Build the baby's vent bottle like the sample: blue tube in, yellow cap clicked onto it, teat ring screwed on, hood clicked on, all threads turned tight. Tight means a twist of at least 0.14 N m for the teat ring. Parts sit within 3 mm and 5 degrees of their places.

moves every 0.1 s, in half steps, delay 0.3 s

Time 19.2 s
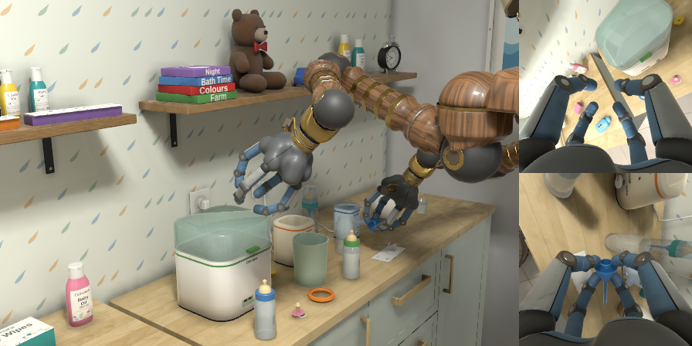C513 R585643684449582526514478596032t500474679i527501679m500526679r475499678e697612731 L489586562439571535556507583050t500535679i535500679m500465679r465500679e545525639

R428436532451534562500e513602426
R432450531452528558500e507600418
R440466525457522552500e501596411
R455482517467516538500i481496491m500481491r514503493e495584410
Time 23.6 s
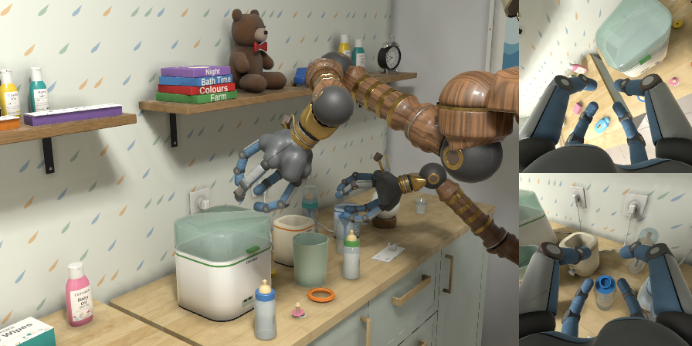C513 R564631695408534521539566565078t500451679i549500679m500548679r451500679e706673658 L490584565440572535555505584050t500535679i535500679m500465679r465500679e549524642

R548502564510496481500e535464594 L530516613503480482500
R554522580515496469500e543452607 L531524615505478481500
R567538577522498461500e547448599 L529528615505478481500
R578548565527498454500e550452578 L526532612503478479500
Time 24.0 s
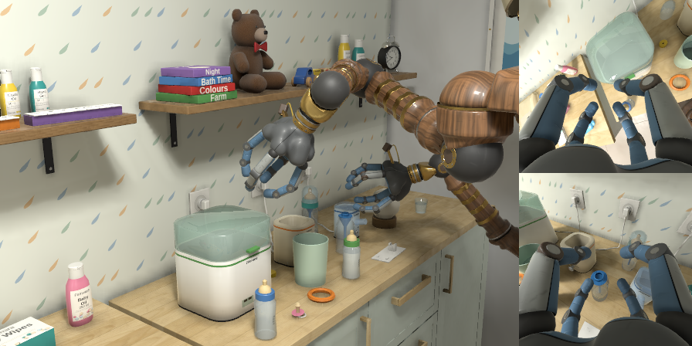C513 R573624699409536521541563566078t500451679i549500679m500548679r451500679e710670667 L495583584446579530545497589050t500535679i535500679m500465679r465500679e574532658

R584562553525498455500e551464548 L522536610502478477500
R583574543521498459500e556476523 L516542609502478477500
R576578538514498464500e556484508 L510552604501476476500
R568572537511498470500e551486499 L501558601501476476500
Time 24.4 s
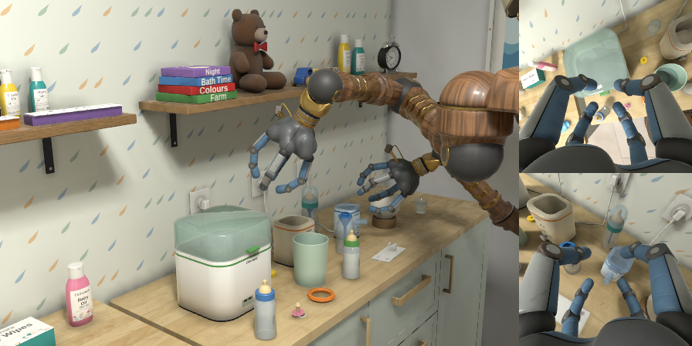C513 R587633716422557526554539575078t500451679i549500679m500548679r451500679e721660686 L502590610454586522528490596050t500535679i535500679m500465679r465500679e604546668

R549556527508498478500e537490497 L494570592499476474500
R531534515504498486500e524492501 L490582581497476474500
R515514506e511494504 L486596564497478474500
R504504499 L485606547496480477500
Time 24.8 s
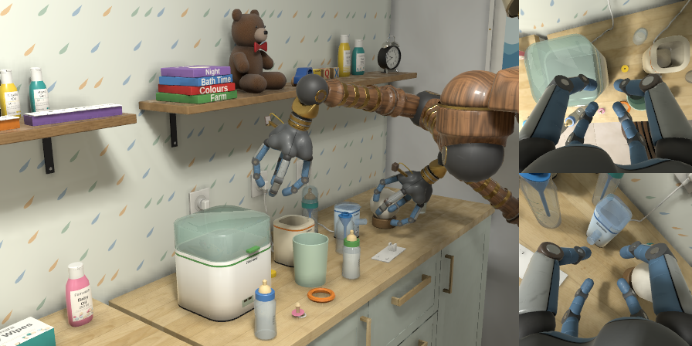C513 R605650726438571533559514579078t500451679i549500679m500549679r451500679e734657686 L505601634467593515508487599050t500535679i535500679m500465679r465500679e619556669

L488610529498482479500
L489612515497482481500
L491610502497484484500e461548497
L495606497497488487500e465542496
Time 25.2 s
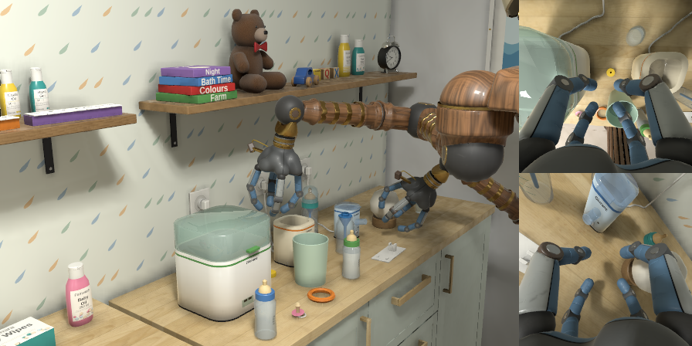C513 R610655728442574534559509580078t500451679i549500679m500549679r451500679e738656686 L503622649484599506489492599050t500535679i535500679m500465679r465500679e615564669

L495590494499492490500e472540495
L496574493500494494500e476538494
L498552494500496497500e486526496
L500532494
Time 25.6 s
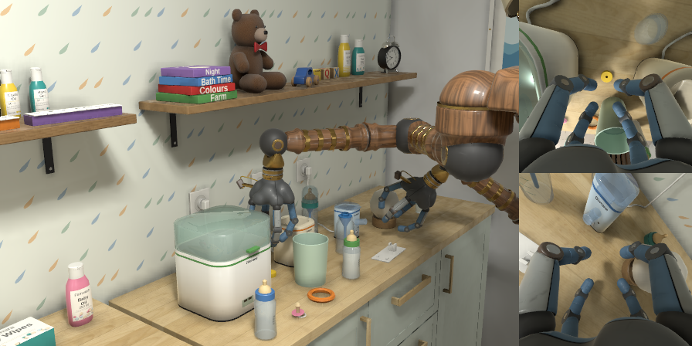C513 R610655728442574534559509580078t500451679i549500679m500549679r451500679e738656686 L502647652496600501476499597050t500535679i535500679m500465679r465500679e607575669

L500512497500498500500
hold
hold
hold
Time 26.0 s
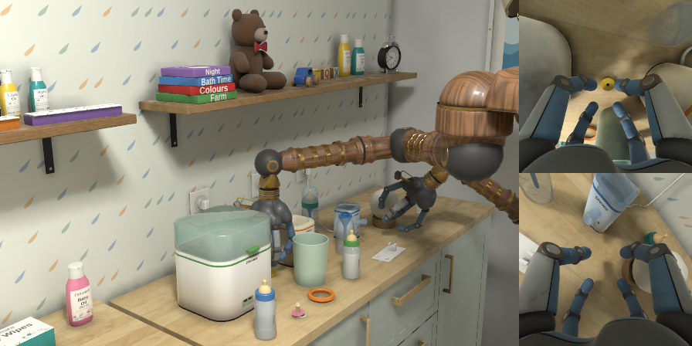C513 R610655728442574534559509580078t500451679i549500679m500549679r451500679e738656686 L501659651500600500473500596050t500535679i535500679m500465679r465500679e604581668

hold
R497498497 L497500497
L496500495
L497500497
R499498496
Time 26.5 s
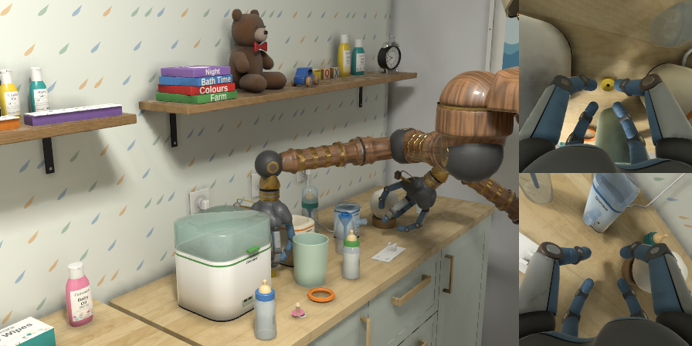C513 R610655728442574534559509580078t500451679i549500679m500549679r451500679e738656686 L501660651500600500472500596050t500535679i535500679m500465679r465500679e604581668

hold
hold
L500508497
L500520500
L501532502
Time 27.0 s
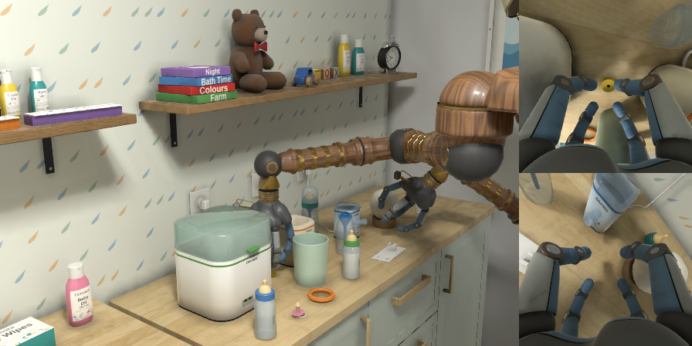C513 R609655728442574534559509580078t500451679i549500679m500549679r451500679e737656686 L501660651500600500472500596050t500535679i535500679m500465679r465500679e603581668

L503538503
L503536503
L501528502t500498500i497500500m500503500r503500500
L500520497t500496500i495500500m500505500r505500500
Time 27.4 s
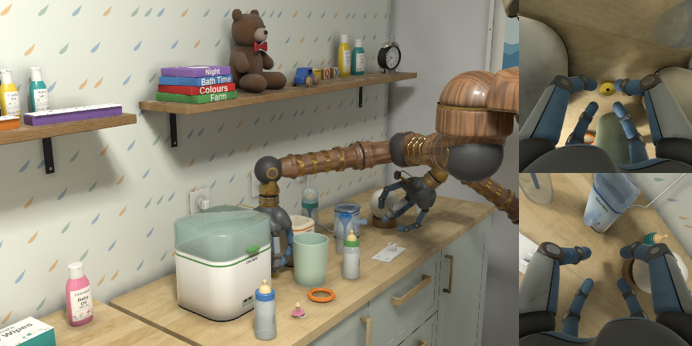C513 R609655728442574534559509580078t500451679i549500679m500549679r451500679e737656686 L501665651500600499472501596050t500535679i535500679m500465679r465500679e604583667

L500510497t500496500i495500500m500505500r505500500
L500508497t500496500i495500500m500505500r505500500
Lt500496500i495500500m500505500r505500500
Lt500496500i495500500m500505500r505500500
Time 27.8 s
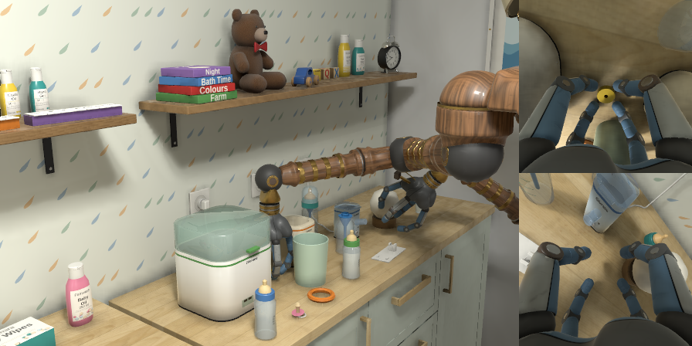C513 R609655728442574534559509580078t500451679i549500679m500549679r451500679e737656686 L501670652500600500473500596044t500532679i532500679m500468679r468500679e604587667

Lt500496500i495500500m500505500r505500500
Lt500496500i495500500m500505500r505500500
Lt500499500i499500500m500501500r501500500
R499496498t500503500i497500500m500498500r502500500 L500506497t500491495i486500493m500514493r513500493
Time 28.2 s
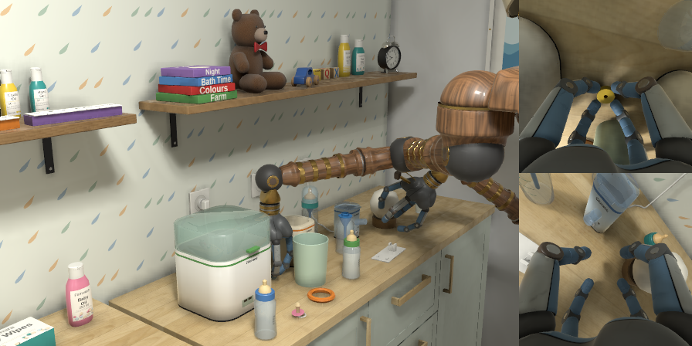C513 R609655728442574534559509580078t500451679i549500679m500549679r451500679e737656686 L501670652500600500472500596034t500528679i527500679m500474679r473500679e604587667

R499484498502500499500t500503499i494500498m500495498r504500499 L499498498t500482490i473500484m500526484r526500484e496492501
R496466501503498495500t500502500i497500500m500498500r502500500 L499482498500502500500t500476486i465500477m500534477r534500478
R491444511507494489500t500503499i495500499m500495499r505500499e472454579 L497452500500508500500t500478487m500533478
R483428520508488485500t500500501i501500501m500501501r500500501e461430606 L497426500500512500500i467500478m500532479
R470418539510486481500e447408620 L501404502500518500500
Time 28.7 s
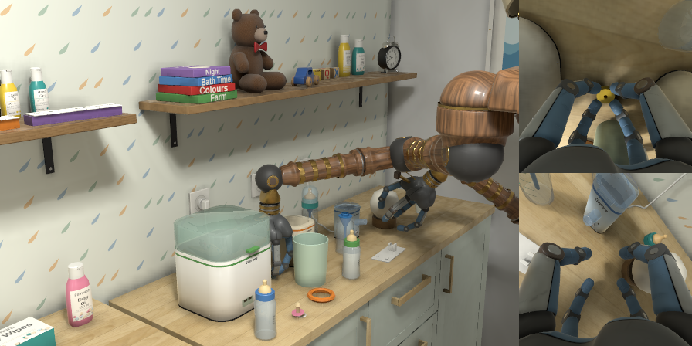C513 R609654728443574534559509580074t500453679i547500679m500547679r453500679e737656687 L501670652500600500472500596030t500525678i525500678m500476678r475500678e604587667

R457418557510484478500e438390622 L507388505500526500500t500478487
R448428575509480477500e437384611 L524384506500536500500
R447440589509478477500e438386591 L545390507500542500500
R446462598509476474500e440394572 L573408512500546497500
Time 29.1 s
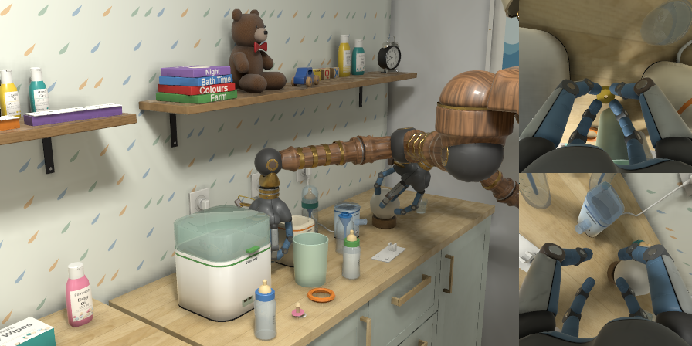C513 R606640734449579534553498585072t500454679i545500679m500545679r454500679e729642708 L501655653499600500481500598029t500525678i524500678m499477677r476500678e605579668

R447484602508476472500e436404554 L595428519500548497500
R452514601507476471500e436422539 L605450535499548498500
R458542599504476471500e438438526 L608466550499548498500
R466562586502478475500 L605480566497548497500
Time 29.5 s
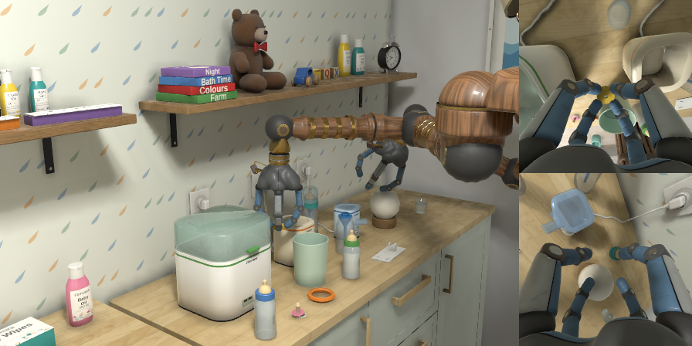C513 R594628753459586532536483592073t500454679i546500679m500546679r454500679e715616729 L511632655499600501512500599028t500525678i524500678m499477677r476500678e615567669

R476572570503482479500 L598488579497548497500e587496479
R485566547504488486500 L593496589499546498500e576498478
R493548526503494495500 L590498591502544499500i468501479m502532480e567500477
R501528510503496497500 L586504584502542499500e556504479
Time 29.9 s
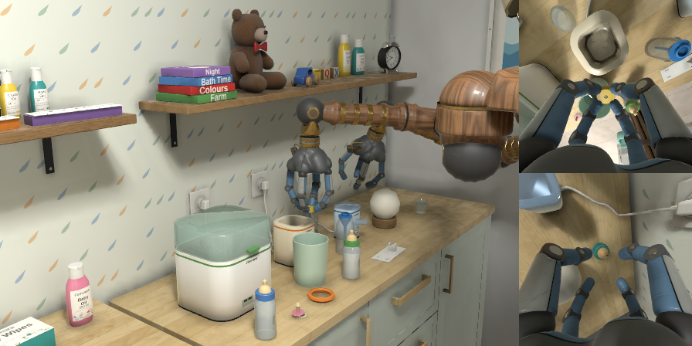C513 R585635774474593527515477596073t500454679i546500679m500546679r454500679e701601736 L534624666499600500547500589028t500525678i524500678m499477677r476500678e638564666

L580510576502538499500e549504480
L559512558503528500500e532502486
L537512534503518500500e515504493
L517508514e502506499
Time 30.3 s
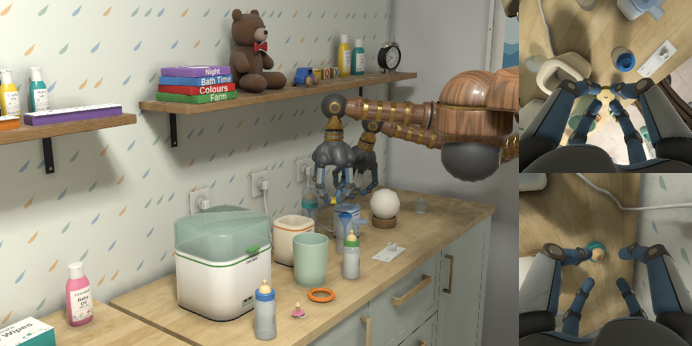C513 R583645782479594526506475597073t500454679i546500679m500546679r454500679e696601736 L554624686499600500573501568028t500525678i524500678m500477678r476500678e655564660

L505502503502502499500e497504503
hold
hold
hold
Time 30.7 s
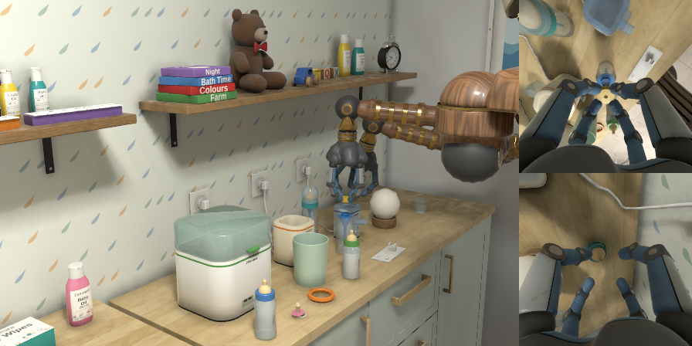C513 R583646782479594526506474596073t500454679i546500679m500546679r454500679e696601736 L563626695499600500583501556028t500525678i524500678m500477678r476500678e661565657

hold
L499506496t500479488i469500481m500530482r530500481
L499514496500500497500t500481489i472500483m500527484r527500483
L499524498t500483490i474500485m500524486r525500485
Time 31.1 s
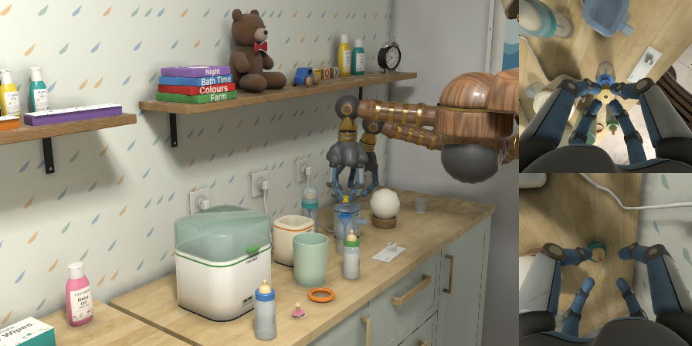C513 R583646782479594527506474596073t500454679i546500679m500546679r454500679e696602736 L564626695499600501583500556028t500525678i524500678m500477678r476500678e661564657

L499532498500500497500t500484491i476501486m501523487r524500486
L497534497500500497500t500485492i477501487m501522488r523500488
R500498497 L497532497i478501488m501521489r522500488
L499526496t500486492r521500488
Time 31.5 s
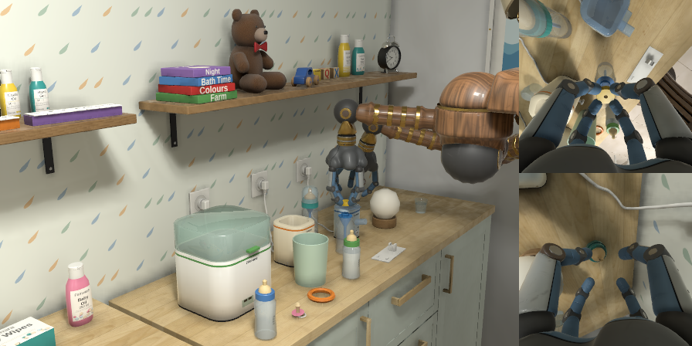C513 R583646782479594527506474596073t500454679i546500679m500546679r454500679e696602736 L564630695501600501583499556029t500525678i524500678m500476678r476500678e661566658

L500516497502500499500i479501488m501520489
L500508497
L499504496t500490495i484500492m501515492r516500492
L499502496t500496499i494500498m500505498r505500498
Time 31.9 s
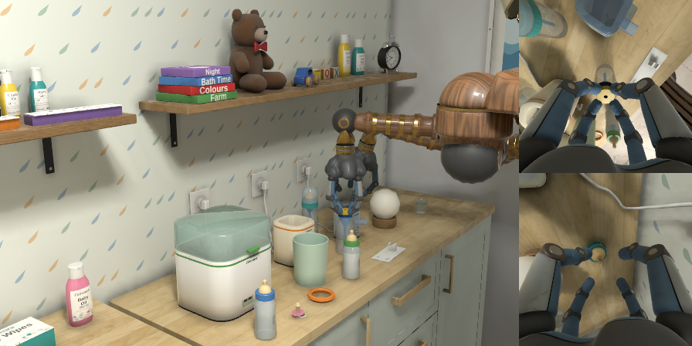C513 R583646782479594527506474596073t500454679i546500679m500546679r454500679e696602736 L563637695502600500583498556029t500525678i524500678m500476678r475500678e660570658

Lt500501500i501500500m500499500r499500500
Lt500501500m500499500r499500500
Lt500501499i501500499m500498499r498500499
Lt500502499i502500499m500498499
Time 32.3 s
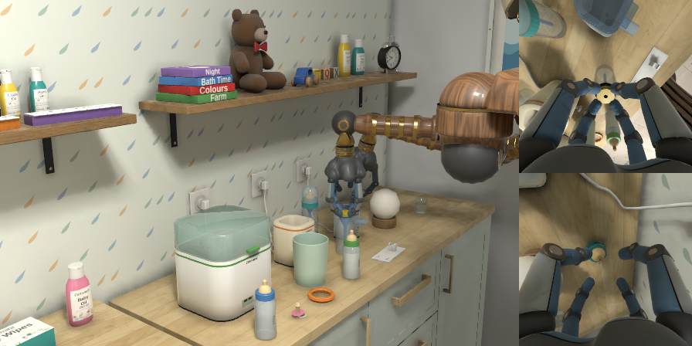C513 R583646782479594527506474596073t500454679i546500679m500546679r454500679e696602736 L563638695503600501583497556031t500526679i525500679m500476678r475500678e660571658

Lt500503500m500497500r497500500
Lt500502500i502500500
Li503500501m500497501
L500494497r498500501
L500488497t500499501i499500501m500501501r501500501
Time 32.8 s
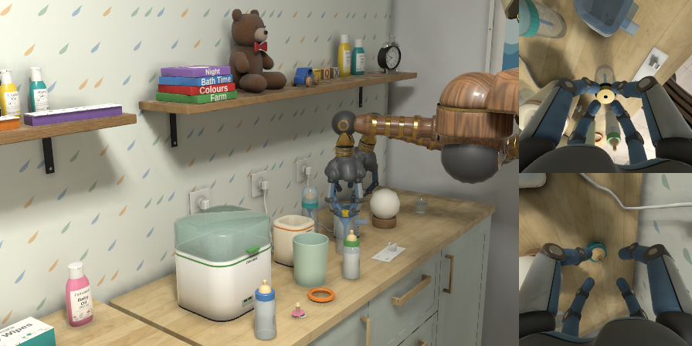C513 R583646782479594527506474596073t500454679i546500679m500546679r454500679e696602736 L563638695502600501583497556037t500529678i528500678m500473678r472500678e660571658

L500482497t500494501i492500500m500508500r507500500e493488504
L499480498t500490501i488500500m500512500r512500500e493488504
L497486497t500496500i498500499m500502499r503500499e493494504
L499494496t500495498i492500497m500508497r508500497e493498504
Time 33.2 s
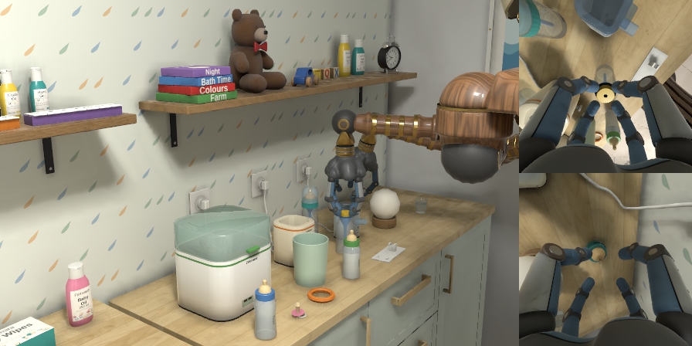C513 R583646782479594527506474596073t500454679i546500679m500546679r454500679e696602736 L563637695502600501583497556040t500530678i530500679m500470679r470500679e660570658

L500498497t500497500i497500500m500503500r502500500
L500500497t500497499i496500499m500504499r503500499
L500502497t500493496i490500495m500510495r510500495
L500504497t500499501i499500501m500501501r500500501
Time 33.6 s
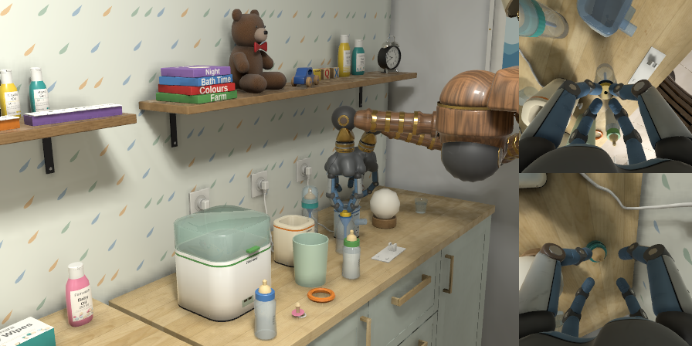C513 R583646782479594527506474596073t500454679i546500679m500546679r454500679e696601736 L563634695502600501583497556024t500522678i522500678m500478678r478500678e659568658

L500506497t500499500i498500500m500502500r502500500
L499510496t500495498i493500497m500507497r506500497
L499514496t500500501i502500502m500497502r499500502
L499518496t500498500i499500500m500501500r501500500
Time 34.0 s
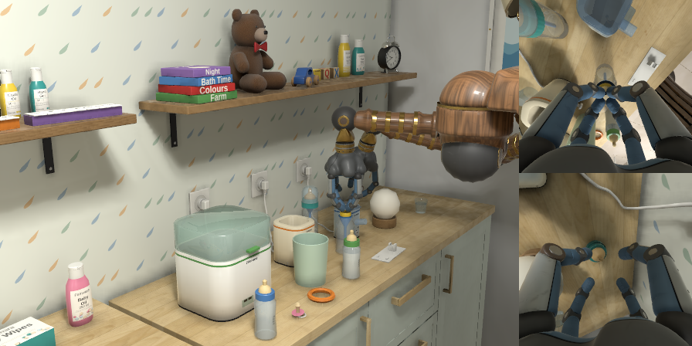C513 R583646782479594527506474596073t500454679i546500679m500546679r454500679e696601736 L563635696503600501583497556010t500516676i514500676m500486676r486500675e660569658

L499522496t500494497i494500497m500506497r506500497
L499528496t500492495i491500495m500509495r509500495
L499528496t500494497i494500497m500506497r506500497
L498526494r504499498
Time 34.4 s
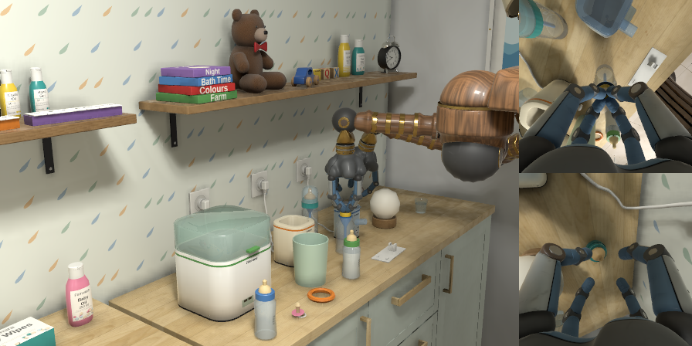C513 R583646782479594527506474596073t500454679i546500679m500546679r454500679e696601736 L564636696502600501583497556009t500516678i512500676m500488675r487500676e660569658

L496522493t500495497i495499497m500506497r505499497
L496514493
L498504494
L498492494t500494497i494499497m500507497
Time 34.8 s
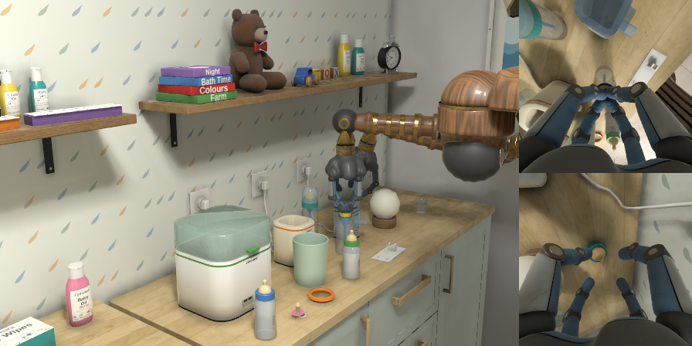C513 R583646782479594527506474596073t500454679i546500679m500546679r454500679e696601736 L564637696503600502583497555006t500515677i510501674m500490674r490501674e659570658

L498484494t500493497i492499496m500508496r507499496
L500482494t500494497e498488501
L502488496t500499499i499499498m500502498r501499499
Lt500510501i512499502m500489502r489499502
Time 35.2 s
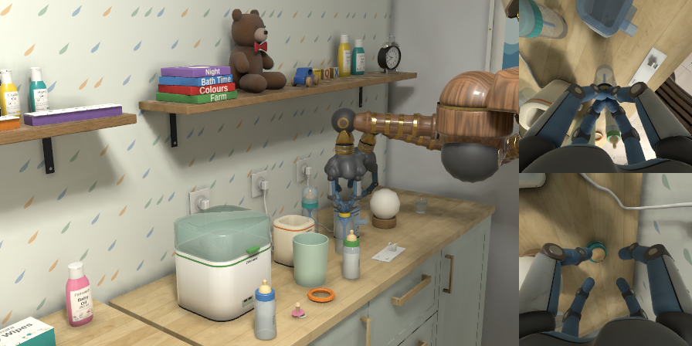C513 R583646782479594526506474596073t500454679i546500679m500546679r454500679e696602736 L563636696503600501583497556005t500514676i510501674m500490675r489501674e659570658

Lt500516502i520499504m500480504r481499504
Lt500515502i519499504m500481504r481499504
Lt500509502
hold
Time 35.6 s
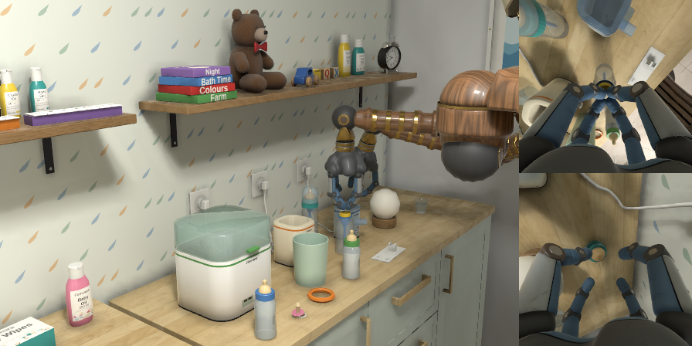C513 R583646782479594527506474596073t500454679i546500679m500546679r454500679e696601736 L563634695502600501583497556014t500519677i515500675m500485675r485500675e660568658

Li502500501
L500500497
L500504497
L500508497
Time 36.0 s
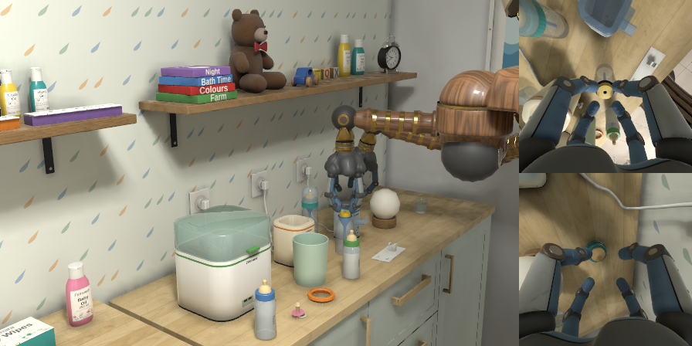C513 R583646782479594527506474596073t500454679i546500679m500546679r454500679e696601736 L563634695502600501583497556043t500531679i531500678m500469679r469500678e659568658

L500516497
L500520497
L499518496
L499512496
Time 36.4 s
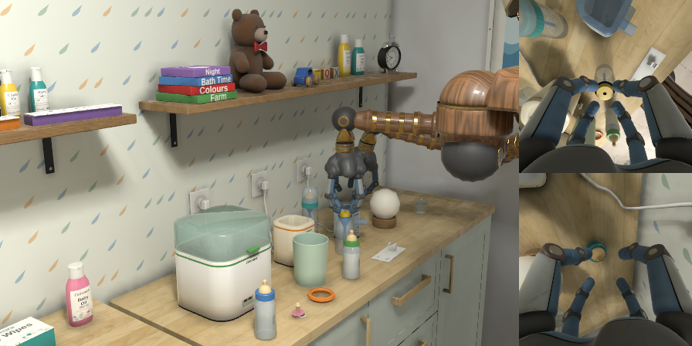C513 R583646782479594527506474596073t500454679i546500679m500546679r454500679e696601736 L563636695503600501583497556043t500531679i531500679m500469679r468500679e660569658

hold
L500500497
Lt500497500i497500500m500503500r502500500
Lt500494500i494500500m500505500r504500500
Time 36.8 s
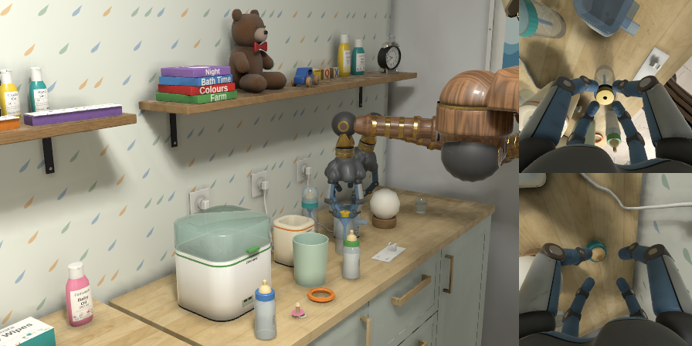C513 R583646782479594527506474596073t500454679i546500679m500546679r454500679e696601736 L563639695502600501583497556043t500531679i531500679m500469679r468500679e660571658

hold
Lt500494500i494500500m500505500r504500500
Lt500499500i499500500m501500500r504500501
Lr505500500
Lt500495498i494500497m500506498r504500498
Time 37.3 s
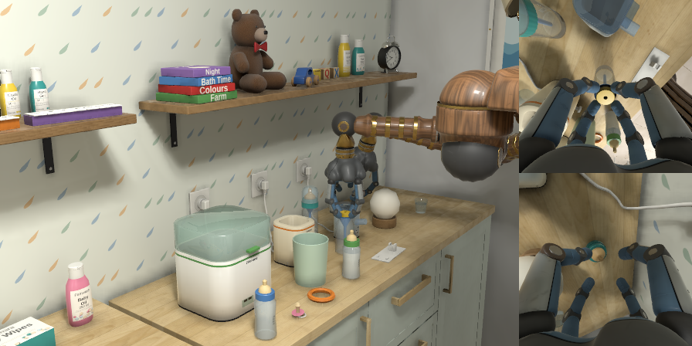C513 R583646782479594527506474596073t500454679i546500679m500546679r454500679e696601736 L563639695502600501583497556035t500527679i527500679m500472679r471500679e660571658

Lt500489495i485500493m500514494r510500494
Lt500487494i481500491m499518492r514500492
L500496497t500487494i481500491m500518492r515500492
L500492497t500486493i480500490m500519490r517501491
